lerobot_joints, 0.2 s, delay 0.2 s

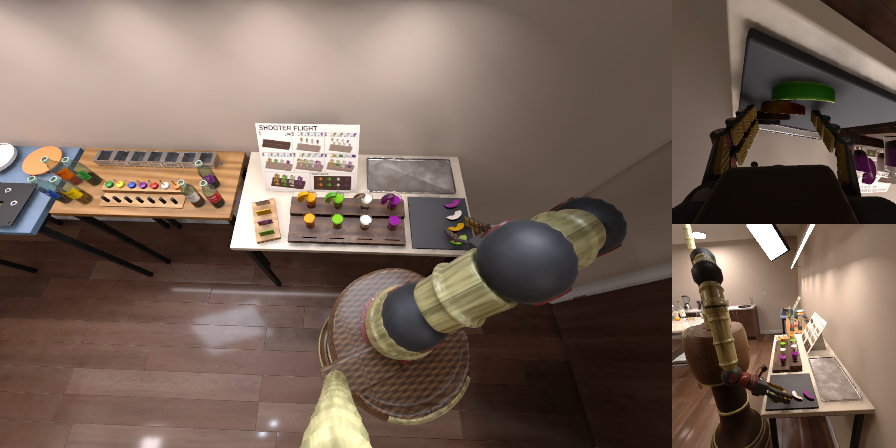R joints 86 31 70 65 88 51 7, 277 -488 38, 78 -7 -62, -2 99 -14, 87. Torso joints 424. Camera 30 160 1035, 41 -16 -90, -37 -93 0
{"j1.pos": 86.4, "j2.pos": 30.9, "j3.pos": 70.3, "j4.pos": 65.0, "j5.pos": 88.1, "j6.pos": 51.0, "j7.pos": 7.1, "grip.pos": 66, "t1.pos": 423.8}

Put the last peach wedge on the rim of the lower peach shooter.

{"j1.pos": 86.4, "j2.pos": 30.9, "j3.pos": 70.3, "j4.pos": 65.0, "j5.pos": 88.1, "j6.pos": 51.0, "j7.pos": 7.1, "grip.pos": 44, "t1.pos": 423.8}
